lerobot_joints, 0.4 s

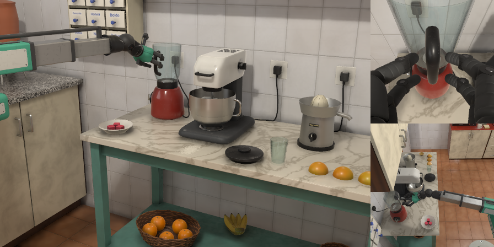R joints -74 139 145 26 -32 59, 256 953 288, 0 88 -48, 100 1 2, 36, tips 19 -26 146, 18 26 146, -18 27 146, -18 -27 146. Torso joints 875. Camera 1345 -744 658, -46 83 -31, 88 48 0
{"j1.pos": -74.4, "j2.pos": 139.2, "j3.pos": 145.3, "j4.pos": 26.0, "j5.pos": -32.1, "j6.pos": 58.7, "grip.pos": 29, "thumb_x.pos": 18.7, "thumb_y.pos": -26.1, "thumb_z.pos": 146.1, "index_x.pos": 18.4, "index_y.pos": 26.2, "index_z.pos": 146.1, "middle_x.pos": -18.4, "middle_y.pos": 27.2, "middle_z.pos": 146.1, "ring_x.pos": -18.4, "ring_y.pos": -26.7, "ring_z.pos": 145.9, "t1.pos": 875.3}

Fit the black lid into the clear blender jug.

{"j1.pos": -74.1, "j2.pos": 131.9, "j3.pos": 137.9, "j4.pos": 26.6, "j5.pos": -32.2, "j6.pos": 58.0, "grip.pos": 43, "thumb_x.pos": 18.7, "thumb_y.pos": -38.6, "thumb_z.pos": 146.2, "index_x.pos": 18.4, "index_y.pos": 38.4, "index_z.pos": 146.6, "middle_x.pos": -18.4, "middle_y.pos": 38.4, "middle_z.pos": 146.4, "ring_x.pos": -18.4, "ring_y.pos": -38.6, "ring_z.pos": 146.1, "t1.pos": 875.3}
